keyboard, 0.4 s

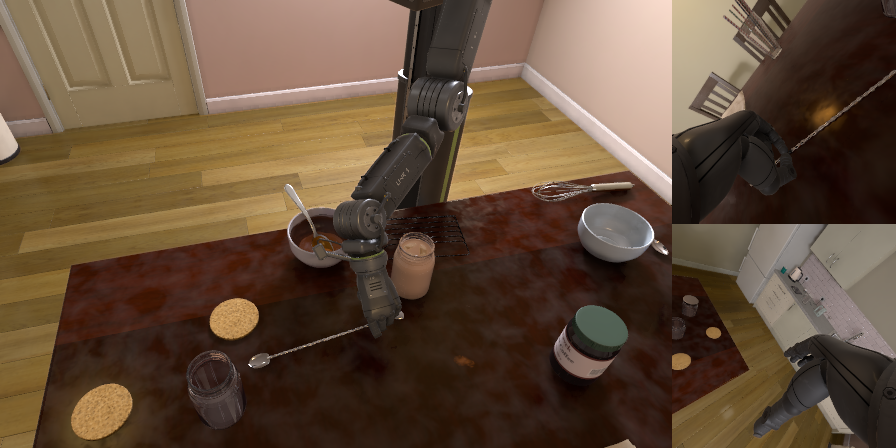R -250 81 807, 0 100 0, -80 0 -61, 81, tips 13 -10 103, 18 89 104, 3 90 105, -11 90 102, -24 88 86. L 72 704 468, 10 99 2, -24 0 97, 0, tips 15 -32 90, 16 -45 91, 6 -37 54, -8 -33 50, -18 -33 45. Camera 743, 0 69 72, 100 -1 0

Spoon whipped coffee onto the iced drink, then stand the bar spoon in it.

L> a2 r16 s1 i1 l3 index 0 1 0 ring 0 0 -1
